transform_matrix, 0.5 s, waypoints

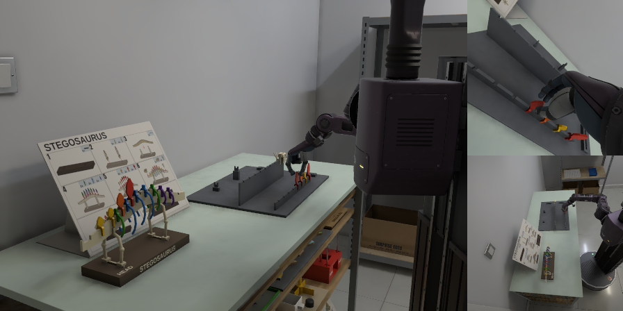R 190 -575 81, 0 0 -100, 91 -42 0, 15, tips 12 25 105, 20 53 106, 5 53 106, -8 34 55, -18 33 50. Base. Camera 342 908 474, 4 -97 -22, -100 -4 0
matrix: 0.418 0.908 0.002 0.190 0.908 -0.418 0.000 -0.575 0.000 0.002 -1.000 0.081; gripper: 0.015; thumb: 0.012 0.025 0.105; index: 0.020 0.053 0.106; middle: 0.005 0.053 0.106; ring: -0.008 0.034 0.055; little: -0.018 0.033 0.050
base: 0.000 0.000 0.000

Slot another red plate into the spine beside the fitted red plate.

matrix: 0.418 0.908 0.003 0.190 0.908 -0.418 -0.002 -0.575 0.000 0.003 -1.000 0.064; little: -0.018 0.033 0.049
